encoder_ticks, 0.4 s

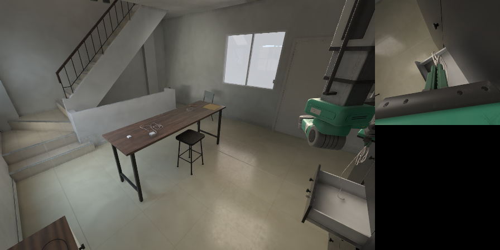R joints -61 79 82 100 -55 -82 125, 601 142 1246, 48 15 -86, 30 -95 0, 3. Torso joints 382. Base. Camera -811 -559 1864, 15 89 -43, 98 -18 -1
1355,2943,2985,3188,1417,1117,3468,3,382,0,0,2048

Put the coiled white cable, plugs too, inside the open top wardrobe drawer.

1322,2842,3093,3244,1542,1158,3401,1,382,0,0,2048
